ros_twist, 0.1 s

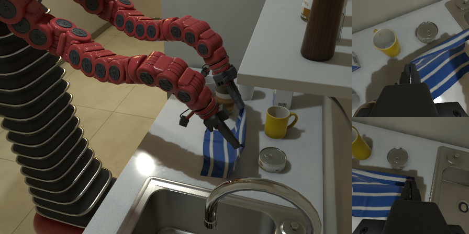R 827 -217 1037, 56 11 -82, 18 -98 -1, 2. L 806 -12 1039, 54 -16 -83, -30 -95 -1, 2. Camera 933 -992 1703, -28 76 -59, 95 32 -4

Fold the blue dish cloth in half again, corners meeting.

right_twist: {linear: {x: -0.044, y: 0.007, z: -0.103}, angular: {x: -0.02, y: 0.13, z: -0.01}}
right_gripper: {position: 0.000}
left_twist: {linear: {x: -0.069, y: 0.005, z: -0.103}, angular: {x: 0.03, y: 0.11, z: -0.06}}
left_gripper: {position: 0.003}
